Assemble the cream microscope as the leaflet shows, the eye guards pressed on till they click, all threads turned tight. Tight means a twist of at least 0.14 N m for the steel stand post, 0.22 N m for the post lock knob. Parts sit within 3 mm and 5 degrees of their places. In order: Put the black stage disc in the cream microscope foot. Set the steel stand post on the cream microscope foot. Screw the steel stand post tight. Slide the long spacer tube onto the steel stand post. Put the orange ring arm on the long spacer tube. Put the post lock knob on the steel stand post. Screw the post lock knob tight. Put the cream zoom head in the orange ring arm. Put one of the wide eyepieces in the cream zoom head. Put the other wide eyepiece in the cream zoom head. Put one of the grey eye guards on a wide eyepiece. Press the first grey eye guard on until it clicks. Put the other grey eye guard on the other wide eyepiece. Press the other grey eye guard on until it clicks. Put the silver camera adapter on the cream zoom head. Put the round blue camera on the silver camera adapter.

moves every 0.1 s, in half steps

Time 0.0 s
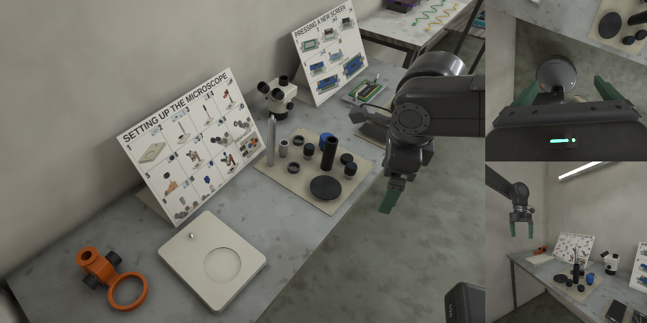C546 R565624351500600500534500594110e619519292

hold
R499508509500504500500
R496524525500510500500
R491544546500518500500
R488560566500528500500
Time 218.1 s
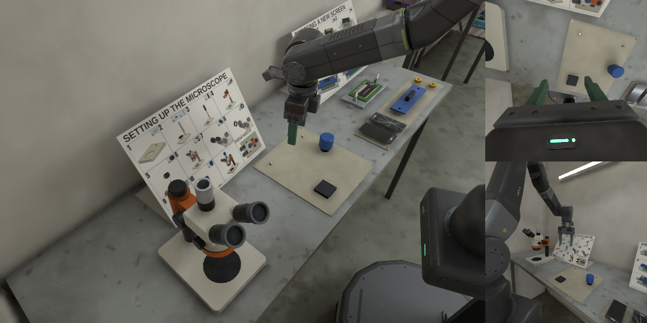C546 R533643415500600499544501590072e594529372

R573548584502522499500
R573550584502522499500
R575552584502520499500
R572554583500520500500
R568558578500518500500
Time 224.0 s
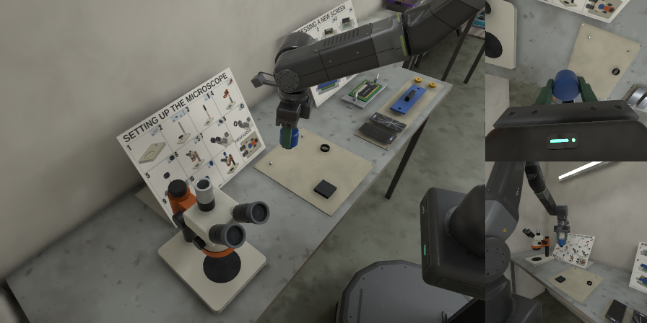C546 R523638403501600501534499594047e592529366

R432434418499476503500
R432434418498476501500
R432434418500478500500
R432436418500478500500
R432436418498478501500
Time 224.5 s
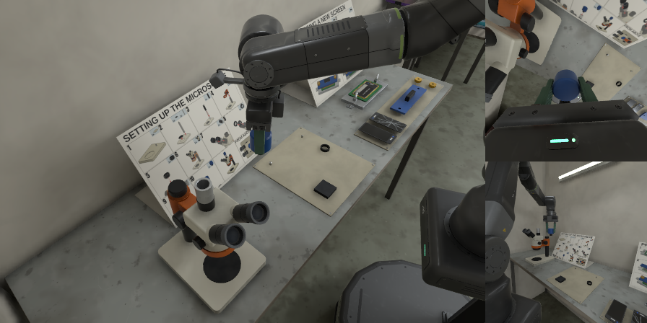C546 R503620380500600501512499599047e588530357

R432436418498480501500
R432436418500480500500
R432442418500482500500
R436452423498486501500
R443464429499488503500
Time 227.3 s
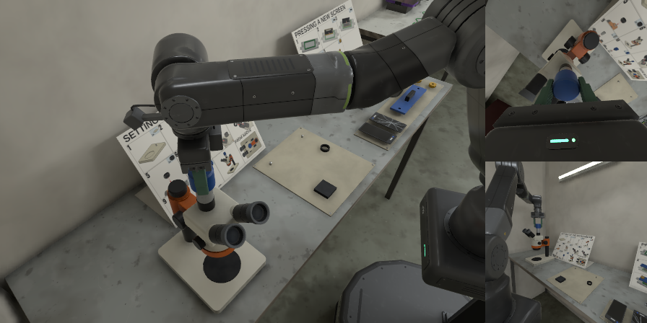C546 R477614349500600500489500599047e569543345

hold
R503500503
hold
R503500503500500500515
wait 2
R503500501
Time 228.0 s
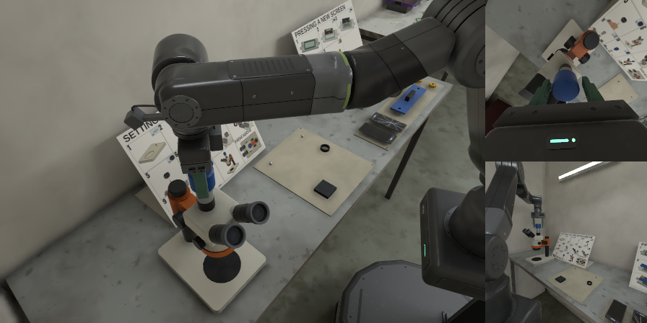C546 R477614350500600500489500599062e569543345

hold
hold
R503480501
R503460501
R504450501
R504450501
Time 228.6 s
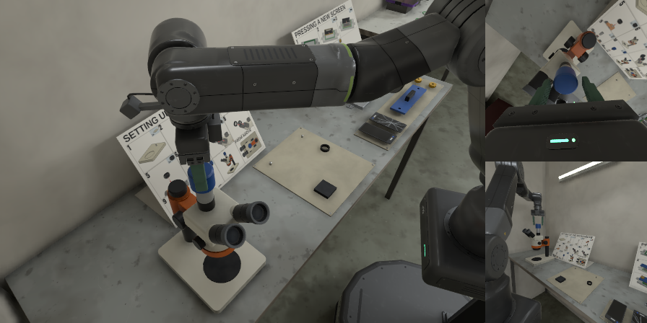C546 R477607349500600500489500599062e569543345

R511452500
R522454501
R537452502
R545454501
R539466501
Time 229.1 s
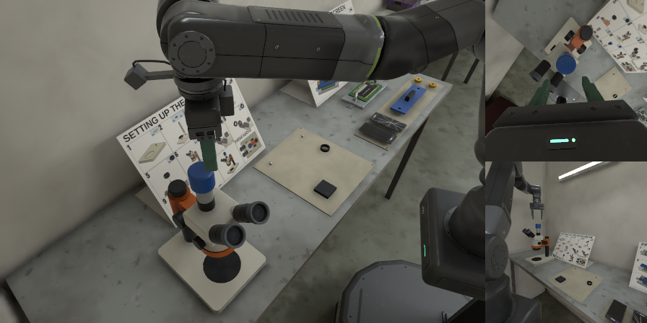C546 R483595349500600500489500599062e576538345

R528478501
R515490501
hold
hold
hold
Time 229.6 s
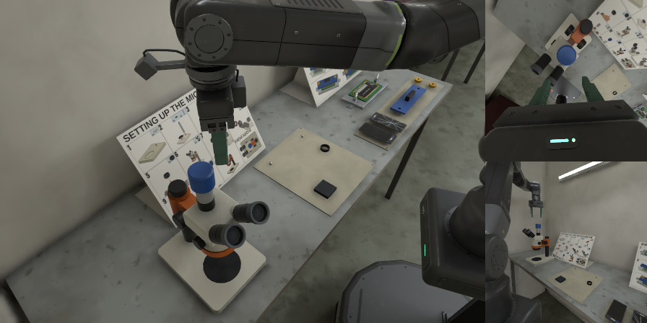C546 R487592349500600500489500599062e579536345

hold
hold
hold
hold
hold
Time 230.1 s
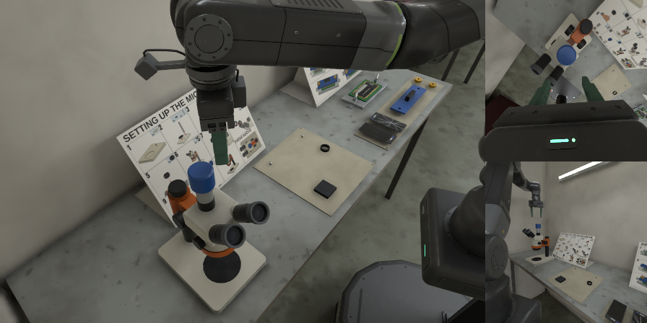C546 R487592349500600500489500599062e579536345

done
